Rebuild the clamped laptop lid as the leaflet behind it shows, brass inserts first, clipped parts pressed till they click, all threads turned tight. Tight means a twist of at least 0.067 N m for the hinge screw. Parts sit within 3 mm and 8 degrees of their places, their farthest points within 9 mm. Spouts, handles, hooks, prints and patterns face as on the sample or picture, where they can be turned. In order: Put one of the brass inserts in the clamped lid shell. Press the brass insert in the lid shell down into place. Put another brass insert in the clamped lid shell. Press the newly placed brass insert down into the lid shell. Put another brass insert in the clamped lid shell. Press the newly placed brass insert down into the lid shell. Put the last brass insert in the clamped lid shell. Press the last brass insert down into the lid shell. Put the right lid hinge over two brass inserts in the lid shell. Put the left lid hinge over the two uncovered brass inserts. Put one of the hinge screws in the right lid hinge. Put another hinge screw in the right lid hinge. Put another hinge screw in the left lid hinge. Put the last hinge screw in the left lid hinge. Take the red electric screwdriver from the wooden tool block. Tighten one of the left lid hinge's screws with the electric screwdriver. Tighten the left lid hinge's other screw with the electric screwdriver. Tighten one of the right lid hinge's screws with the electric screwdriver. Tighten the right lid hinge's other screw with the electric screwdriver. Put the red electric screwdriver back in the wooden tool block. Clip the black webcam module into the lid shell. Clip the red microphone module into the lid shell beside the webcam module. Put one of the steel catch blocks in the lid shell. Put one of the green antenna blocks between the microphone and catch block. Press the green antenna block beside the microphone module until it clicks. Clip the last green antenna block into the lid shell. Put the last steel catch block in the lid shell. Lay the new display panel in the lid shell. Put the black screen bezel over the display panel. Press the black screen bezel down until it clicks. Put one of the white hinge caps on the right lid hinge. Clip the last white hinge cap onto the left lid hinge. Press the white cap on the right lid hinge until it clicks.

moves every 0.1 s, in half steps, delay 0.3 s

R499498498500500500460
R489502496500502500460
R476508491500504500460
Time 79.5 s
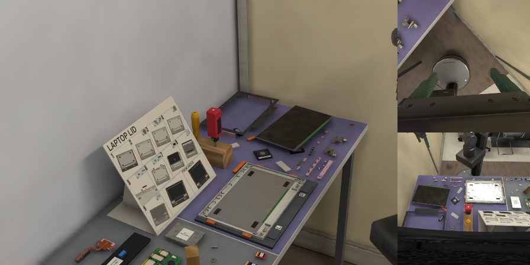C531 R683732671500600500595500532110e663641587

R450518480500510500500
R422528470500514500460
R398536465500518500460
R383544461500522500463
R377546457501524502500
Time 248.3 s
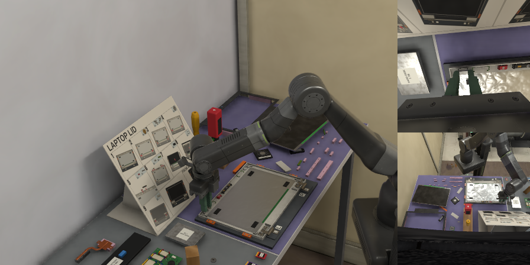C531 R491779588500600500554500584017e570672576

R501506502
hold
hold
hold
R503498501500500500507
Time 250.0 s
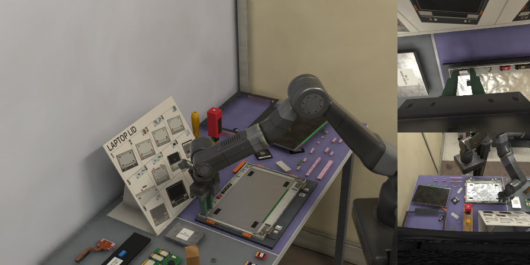C531 R491781588500600500554500584024e569673576

R523466518501500502500
R546474537502498504521
R572486556504498505500
R592496572505498507500
R602500580505498507500
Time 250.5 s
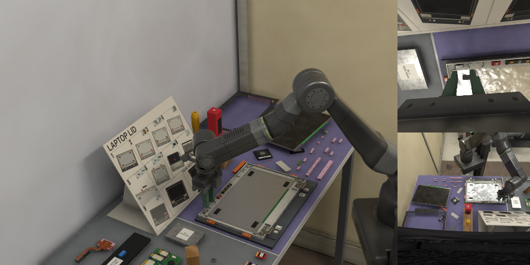C531 R496774592498600501554500584024e575667577

R609498586505498507500
R611498587505498507500
R611500585506496508500
R609500586506496508500
R609498586505498507500
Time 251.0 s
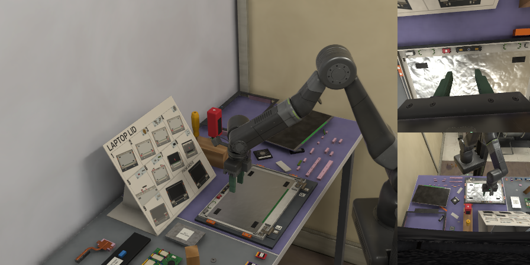C531 R526773615491599505552500585045e593653586

R611498585505498507500
R610500584506498508500
R608500584506498508500
R605498583505498507500
R599498579505498507500
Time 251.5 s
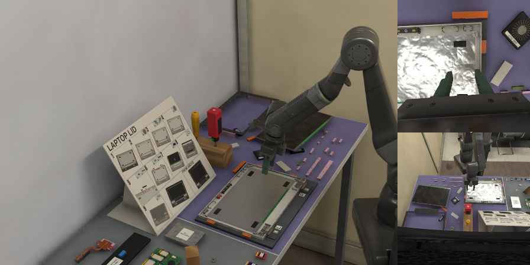C531 R555773638482598509550501587045e611646594

R582506565504498505500
R558518545503500503500
R533526527
R516532513
R504526505
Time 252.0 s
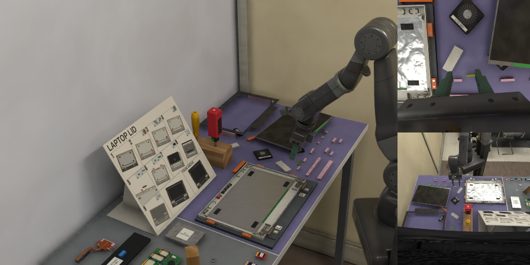C531 R576775654477597512548501588045e620644602

R500512500
hold
R502498499
hold
R502500499
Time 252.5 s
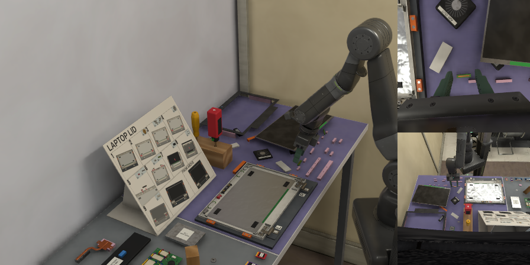C531 R578780656478597512549500587045e617646606

R502506499
R502510499
R502512499
R501512497
R502512499
R502510499
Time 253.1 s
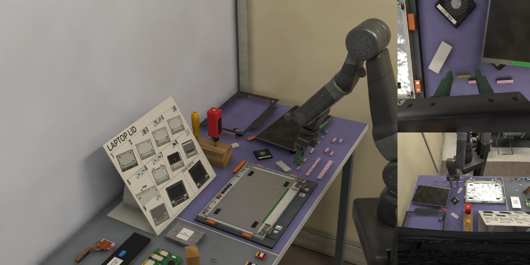C531 R578782656478597512549500587045e616646607

hold
hold
R502498499501500502495
hold
R502498499500500500500
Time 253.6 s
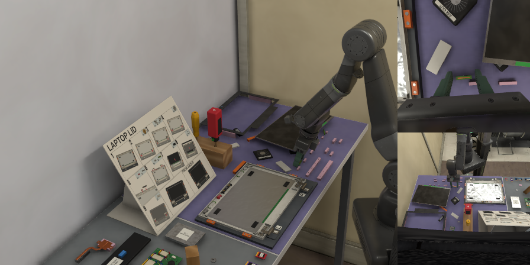C531 R578784656478597512549500587045e614647608

hold
R502500499500500500495
hold
R502500499500500500495
hold
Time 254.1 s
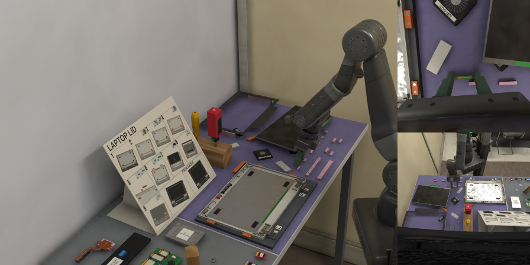C531 R578784656477597512549500587035e614647608

R502498499500500500495
hold
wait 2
R502484499
R502468499
R498452496
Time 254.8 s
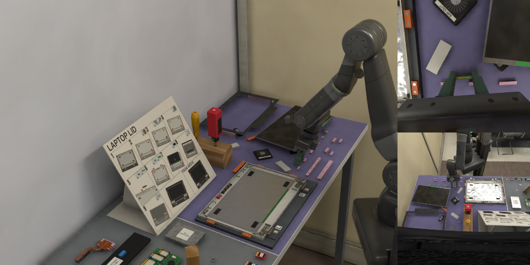C531 R578784656477597512549500587033e614647608

R490448491
R469460478
R449482463
R423494446500502500500
R403498431
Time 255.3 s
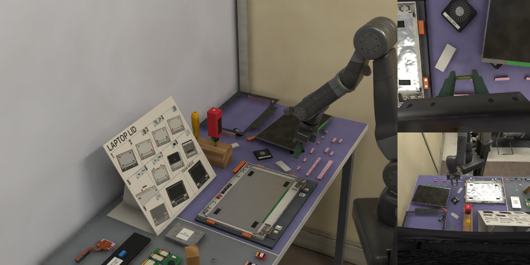C531 R573773652478597513549500587033e621643601

R393500424500502500500
R391500423
R388498422499502503500
R388500422499504503500
R388500422
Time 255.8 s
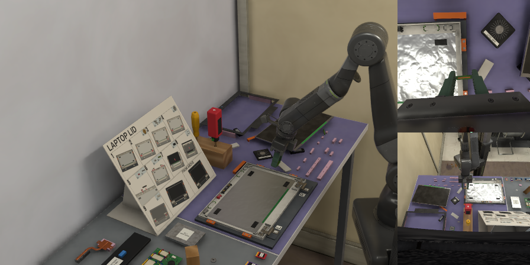C531 R546773634479597514550499586033e610646593

R388500422498502501500
R388498422499502503500
R389498424499502503500
R395500428
R404502434500502500500
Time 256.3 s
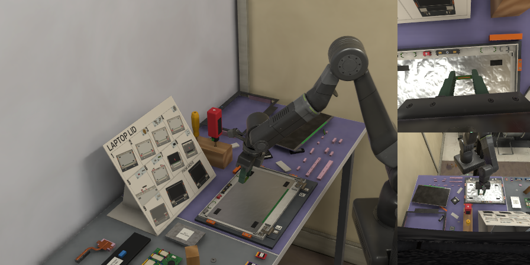C531 R518773615478597514553499585033e594653585

R428506448
R450512465
R473522483499500503500
R491526493
R499518498
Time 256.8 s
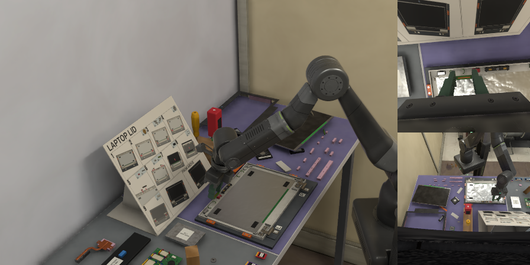C531 R495775599479597514554499584033e580662577

hold
hold
hold
R503504501
R503510501
R503510501
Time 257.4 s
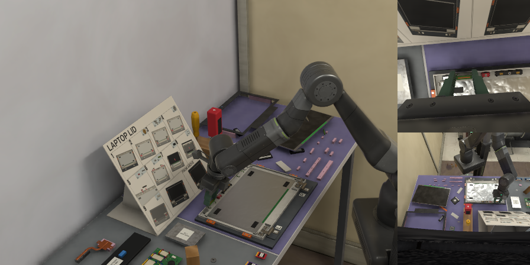C531 R494778598478597514554500584033e578664577

R503506501
hold
hold
hold
R501498502500500500510
